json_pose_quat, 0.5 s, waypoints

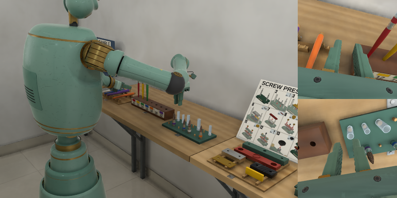R 515 -232 112, 0 0 -100, 1 -100 0, 20. L 471 164 106, 93 1 -37, 1 -100 0, 22. Base. Camera -523 -1304 647, 58 74 -33, 79 -62 1
{"right": {"position": [0.515, -0.232, 0.112], "rotation": [0.001, -1.000, -0.005, 0.000], "gripper": 0.020}, "left": {"position": [0.471, 0.164, 0.106], "rotation": [0.003, -0.828, -0.002, -0.560], "gripper": 0.022}, "base": [0.000, 0.000, 0.000]}

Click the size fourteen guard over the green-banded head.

{"right": {"position": [0.516, -0.274, 0.087], "rotation": [0.000, -1.000, -0.005, -0.002]}}
